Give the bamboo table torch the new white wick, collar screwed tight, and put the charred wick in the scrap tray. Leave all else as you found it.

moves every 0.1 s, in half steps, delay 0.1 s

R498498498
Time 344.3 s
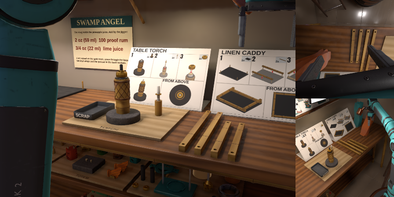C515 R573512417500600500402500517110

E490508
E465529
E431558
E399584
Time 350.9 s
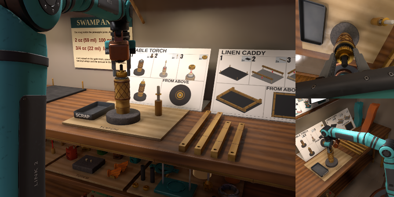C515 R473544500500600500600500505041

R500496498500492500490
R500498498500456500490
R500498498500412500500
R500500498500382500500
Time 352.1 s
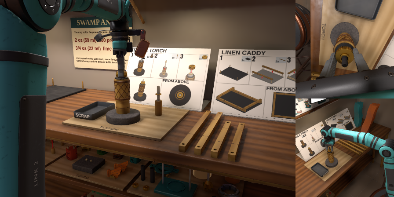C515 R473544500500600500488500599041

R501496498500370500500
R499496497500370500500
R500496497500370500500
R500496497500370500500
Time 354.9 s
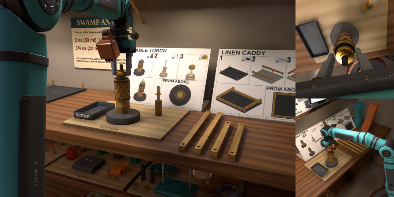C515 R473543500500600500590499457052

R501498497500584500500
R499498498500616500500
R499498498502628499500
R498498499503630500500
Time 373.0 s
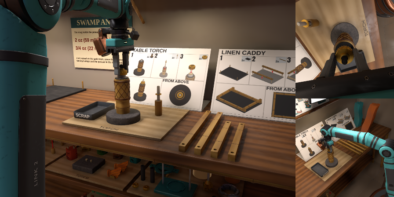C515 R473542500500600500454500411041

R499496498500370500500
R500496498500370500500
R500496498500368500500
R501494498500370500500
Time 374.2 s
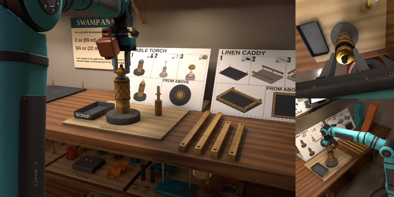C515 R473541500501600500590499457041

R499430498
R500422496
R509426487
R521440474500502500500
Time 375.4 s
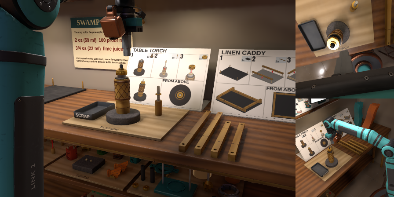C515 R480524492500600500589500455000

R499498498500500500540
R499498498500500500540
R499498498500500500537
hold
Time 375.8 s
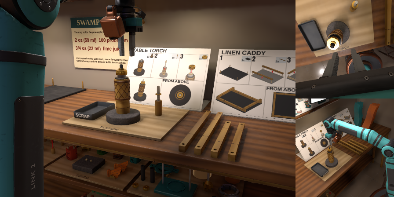C515 R480524492500600500589500454040

hold
R498498501500502500500
R488500511500510500500
R478506523500522500500
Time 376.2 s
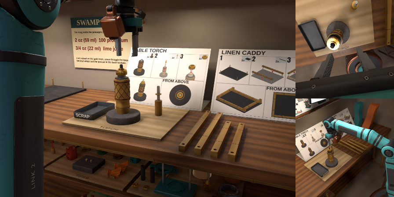C515 R480524493500600500589500454058

R468520533502538499500
R466534534502548499500
R475544524501540502500
R486548511501526502500
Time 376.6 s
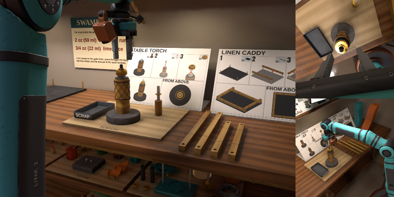C515 R474529499501600500576499435058

R496548501
R499546499
R500542497
R499536499
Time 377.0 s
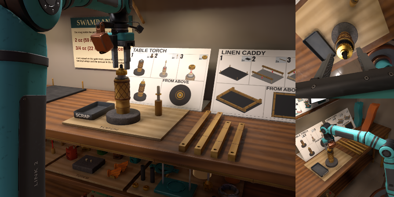C515 R473538500500600500570500429058

R500522497
hold
hold
hold
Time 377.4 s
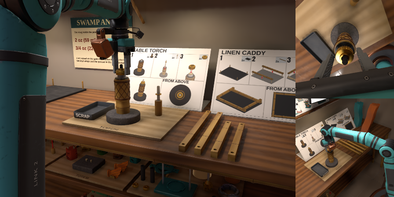C515 R473542499500600500571500429058

R499498499500500500460
R499498499500500500460
R499498499500500500460
R500498497500500500490
R500498497500500500490
R499496499500500500490
R500494500
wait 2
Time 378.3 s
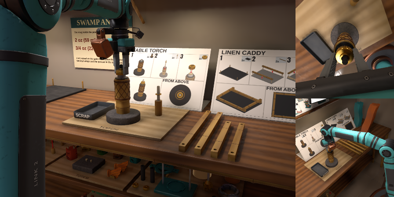C515 R473542500500600500571500429041

hold
R499492499
hold
hold
hold
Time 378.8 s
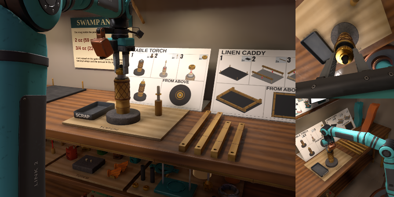C515 R473541500500600500571500429041

R500478497
R500456497
R500430497
R501418496
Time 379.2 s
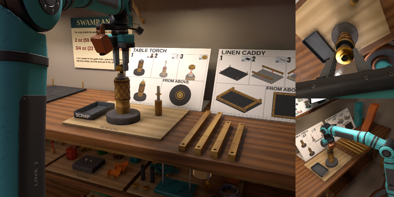C515 R473537500500600500571500429041

R507420490
R516436482
R527472467
R538508456
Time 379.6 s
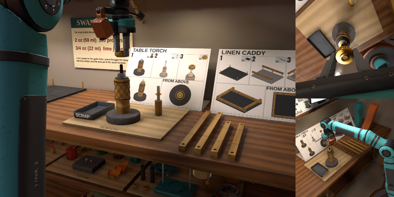C515 R475524498500600500571500429041

R547548445
R552578439500498500500
R552602439
R552614439
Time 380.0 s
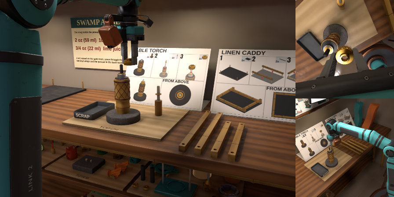C515 R483534488499600500571501430041

R547620442499498499500
R544622445500496497500
R540624452
R536626457500498500500
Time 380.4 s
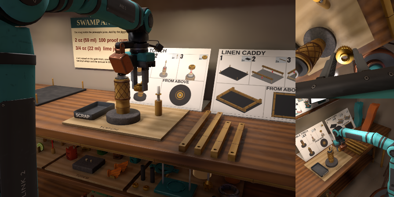C515 R492556479500600500572500431041

R531622463500498500500
R523612470
R513590479
R506566489
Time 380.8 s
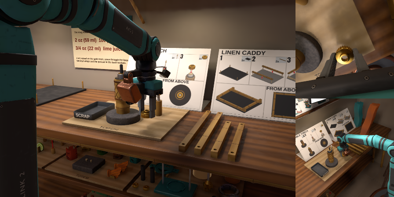C515 R498578473500600500573500432041

R502546496
R500534497
R499520499
R499508499
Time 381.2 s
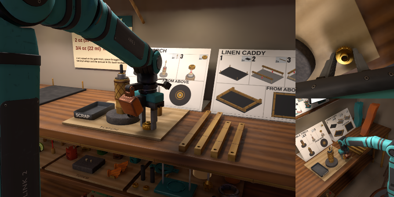C515 R498587472500600500573500432041

hold
hold
R499500499500500500517
hold
hold
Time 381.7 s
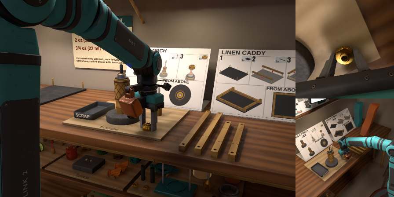C515 R498587472500600500573500432053

hold
R499484499
R499464499
R499436499501498499500
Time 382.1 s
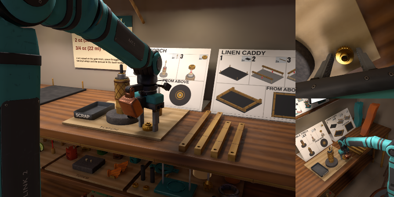C515 R498587472500600500573500432058

R500410500504498496500
R498386504512500489500
R495366510522500480500
R489356515531498472500
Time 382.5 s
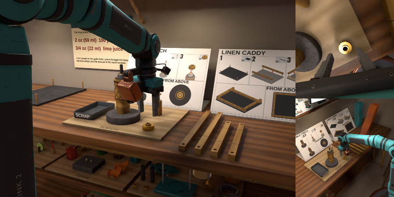C515 R498570473504600504573500432058

R483354523537498469500
R472356534540498466500
R458362543538498465500
R441374554539498465500
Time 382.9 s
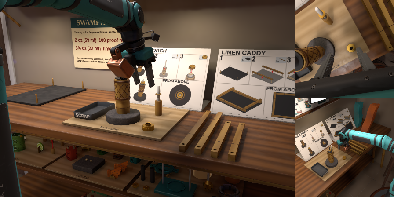C515 R495545477523594526574500433058

R426390564539498465500
R414418572537498469500
R410446573531498472500
R419478562524498479500
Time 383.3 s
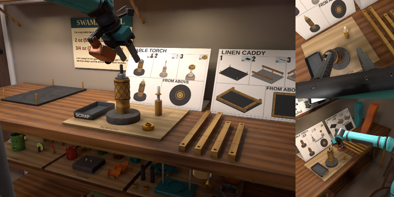C515 R482526489540579545575500434058

R438502545
R462510526509500495500
hold
hold
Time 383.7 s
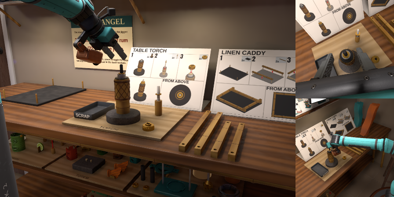C515 R471526497546572552575500434058

hold
R504512502499498501476
R507528507
R511540512
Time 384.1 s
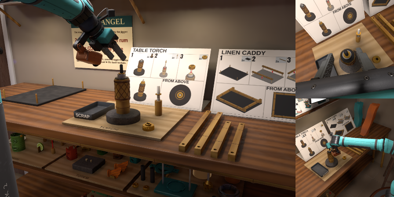C515 R471528497546572552575500434046

R512544511
R514540509
R509534508
R507520505
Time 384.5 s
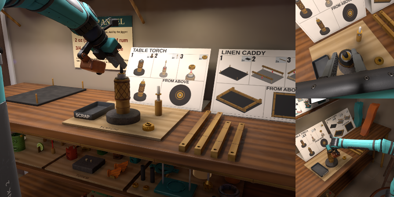C515 R474536500546572552575500434034

hold
hold
hold
R499498498500500500466
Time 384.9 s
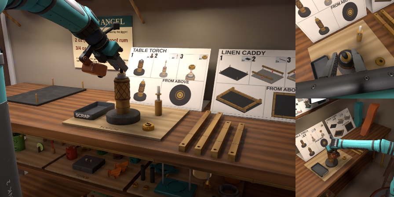C515 R474538500546572552575500434034

hold
hold
R500498497
R500494497
R500476497
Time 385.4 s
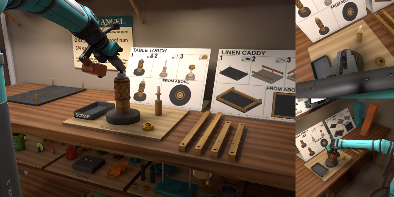C515 R474538501546572552575500434011

R500454497
R500428497
R500412497
R500404497
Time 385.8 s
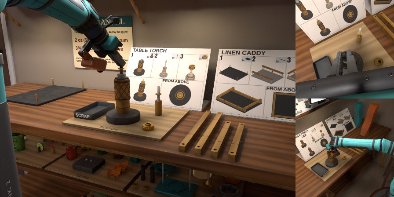C515 R474531500546572552575500434011

R499404498
R499416498
R497434500503502500500
R487474503507506505500
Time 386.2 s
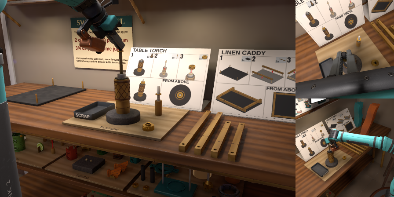C515 R474515500545572552575500434011

R474512507511514512500
R461544511523534528500
R457560513535552544500
R455568512545568560500
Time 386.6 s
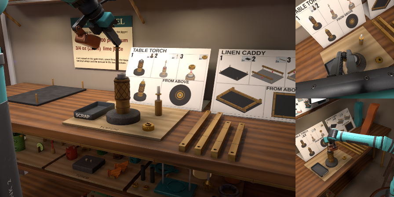C515 R470515502545572553569510428011

R453572512550576567500
R454574510551580571500
R454574511550582571500
R456576512551582572500
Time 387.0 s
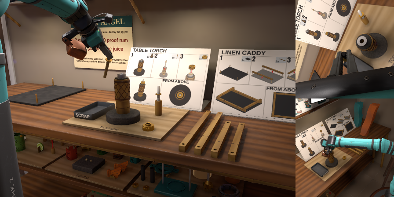C515 R462528504542573554520551416011

R458574510549582574500
R457572510548582572500
R458572510546580572500
R458572511542580571500
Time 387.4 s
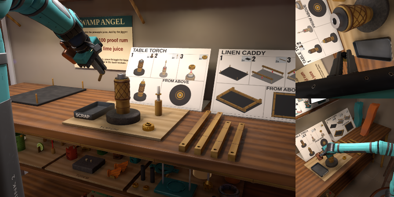C515 R454541507537574557454567442011

R459572511541578572500
R460572510541580572500
R460572510539580572500
R461574511536574569500
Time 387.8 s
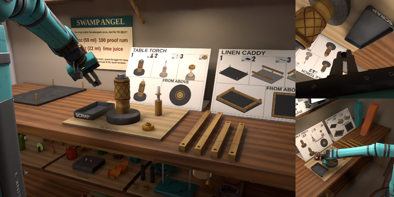C515 R447555509533574558411545493011

R461574511531566562500
R465568507521548545500
R474556504513530527500
R486536501
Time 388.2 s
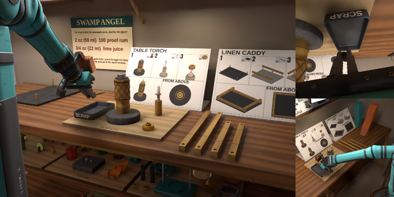C515 R440568511529574560407506537011

R494516501
hold
hold
hold
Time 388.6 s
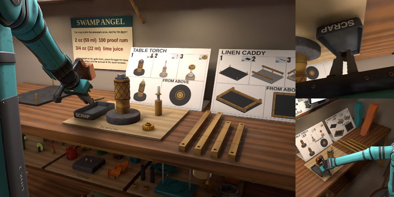C515 R438573512529574560409500542011

R499514498
R499530498
R500544500501498502500
R500546500
R499538498
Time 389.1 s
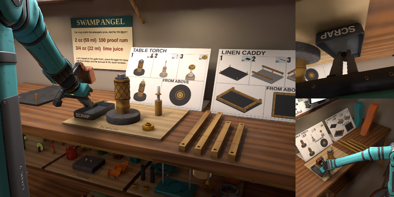C515 R437578512528575560409500542011

R501530497
R501516497
hold
hold
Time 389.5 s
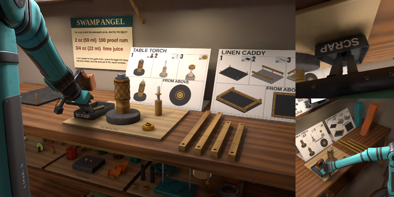C515 R437584512527574561409500541011

hold
R501498497500500500523
hold
hold
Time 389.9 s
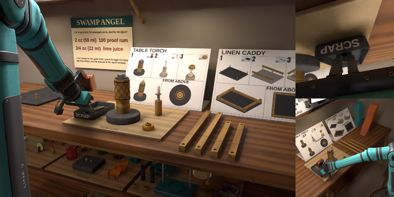C515 R437584512527574561409500542023

hold
R500494500
R500474500
R501450497
R503414497500498500500
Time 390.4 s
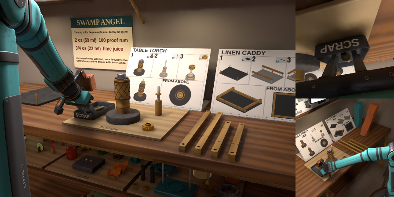C515 R437584512528575561409500542034

R507386497498496501500
R514364498498494501500
R525358498496492502500
R541358495494490501500
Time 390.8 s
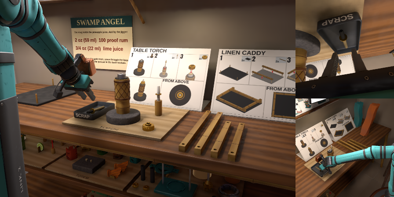C515 R438566512526575561408500540034

R559364495494490500500
R583380493494490502500
R604398493494490502500
R624430491494490502500
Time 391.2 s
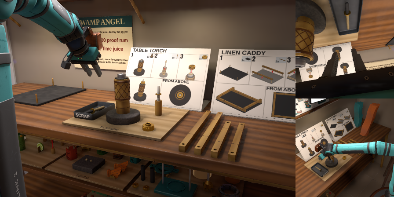C515 R448542511522578559406500534034

R637460493496490501500
R644492491496490501500
R646516491496490501500
R643536490496490501500
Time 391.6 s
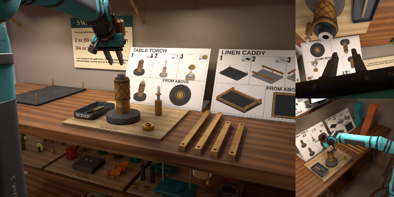C515 R471533510516580558404500528034

R638550490496490501500
R625558489496490501500
R609560491
R582552493498496498500
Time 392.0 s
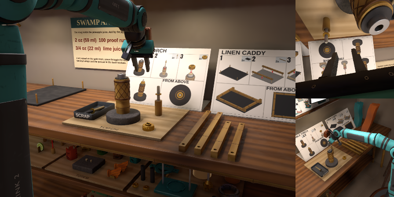C515 R496542509511582557402499521034

R556542495
R528524497
hold
hold
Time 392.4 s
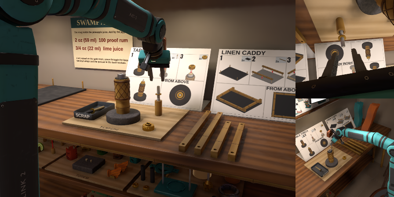C515 R508550508510582556402500519034

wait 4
R498498498
hold
hold
R499512504
R500526508
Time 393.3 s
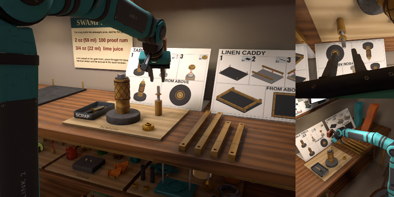C515 R508550508511582556402500519034

R500542512
R502546512
R502542510
R502536510
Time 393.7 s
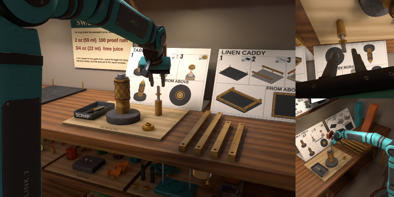C515 R508557510511582556402500519034

R499520506
hold
R498500498
hold
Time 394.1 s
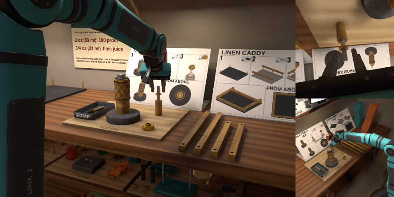C515 R509562512511582556402500519034

hold
R500498498500500500466
hold
hold
hold
